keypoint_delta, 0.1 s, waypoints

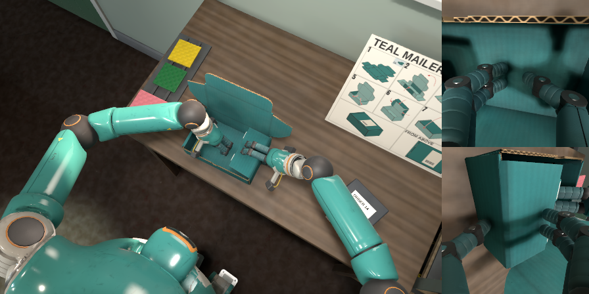R 24 967 283, -59 72 38, -66 -69 29, 64, tips 0 -41 145, 12 42 146, -12 39 147. L -90 1019 332, 21 98 -5, -84 21 51, 18, tips 0 18 144, 12 -17 147, -12 -18 147. Base. Camera 1042, -8 95 31, 100 8 0

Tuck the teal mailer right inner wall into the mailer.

R494500505517510495504512501t500500500i500499500m500500500 L498514501488504506515497490t500515505i500500500m500500500 B500500500
